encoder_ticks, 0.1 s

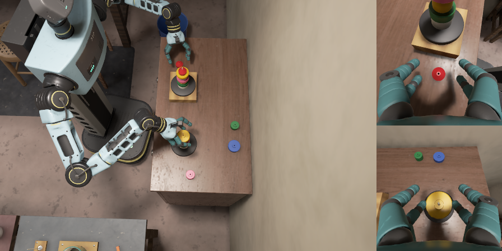R joints 38 52 -46 124 34 -75 135, 541 -188 142, 66 12 -74, 19 -98 1, 72, tips 19 -45 131, 19 44 131, -19 32 132, -19 -34 132. L joints -13 44 4 125 71 -77 47, 408 208 65, 26 -55 -80, -90 -43 0, 72, tips 19 44 131, 19 -44 131, -19 -44 131, -19 44 131. Torso joints 737. Base. Camera 650 -550 1332, -9 32 -94, 97 24 -1
2480,2637,1530,3455,2439,1192,3584,72,19,-45,131,19,44,131,-19,32,132,-19,-34,132,1904,2546,2096,3471,2854,1173,2588,72,19,44,131,19,-44,131,-19,-44,131,-19,44,131,737,0,0,2048

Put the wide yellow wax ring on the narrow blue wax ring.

2478,2642,1532,3464,2441,1190,3587,72,19,-44,131,19,44,131,-19,25,130,-19,-26,131,1908,2544,2090,3468,2850,1175,2587,68,19,39,131,19,-42,131,-19,-41,131,-19,42,131,737,0,0,2048
